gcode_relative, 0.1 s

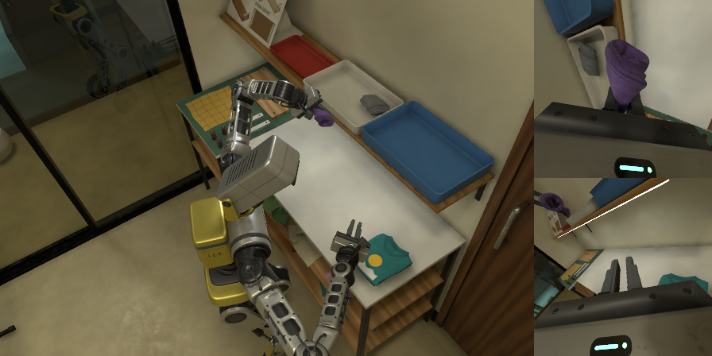R 399 -85 1094, 47 87 -16, 83 -50 -26, 12. L 393 307 1254, 65 17 -74, -76 12 -64, 13. Base. Camera 88 -870 2331, 4 65 -76, 98 -18 -11

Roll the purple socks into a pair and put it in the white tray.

T2 G91 G1 X8.9 Y8.5 Z9.5 A0.8 B-1.3 C1.0 S6.5
